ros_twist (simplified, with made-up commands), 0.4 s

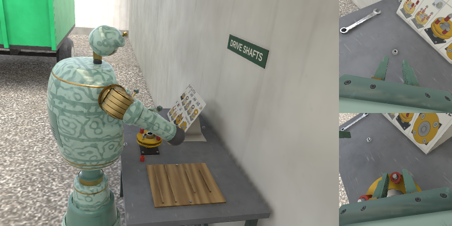R 433 109 116, 50 50 -71, 71 -71 0, 33. L 454 363 113, 67 20 -71, 29 -96 0, 33. Base. Camera -343 -1187 890, 51 76 -40, 85 -51 10

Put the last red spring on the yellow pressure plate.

right_twist: {linear: {x: -0.033, y: -0.019, z: 0.141}, angular: {x: 0.00, y: 0.00, z: 0.31}}
right_gripper: {position: 0.044}
left_twist: {linear: {x: 0.000, y: 0.000, z: 0.000}, angular: {x: 0.00, y: 0.00, z: 0.00}}
left_gripper: {position: 0.033}
cmd_vel: {linear: {x: 0.000, y: 0.000}, angular: {z: 0.000}}
